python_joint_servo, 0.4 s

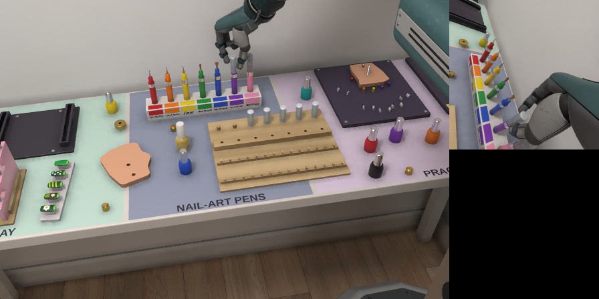R joints -39 61 105 -23 0, 477 358 118, 0 0 -100, 78 63 0, 11, tips 15 29 124, 15 65 126, 7 44 68. Torso joints 825. Base. Camera -391 500 674, 72 -9 -68, -17 -98 -5
arm.servo_j([-0.682, 1.061, 1.839, -0.405, 0.003])
arm.gripper.move(0.011)
arm.move_thumb(0.015, 0.029, 0.124)
arm.move_index(0.015, 0.065, 0.126)
arm.move_middle(0.007, 0.044, 0.068)
torso.move(0.825)
base.move(0.000, 0.000, 0.000)

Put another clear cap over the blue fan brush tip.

arm.servo_j([-0.712, 0.969, 1.979, -0.453, -0.001])
arm.move_thumb(0.015, 0.028, 0.124)
arm.move_middle(0.006, 0.044, 0.071)
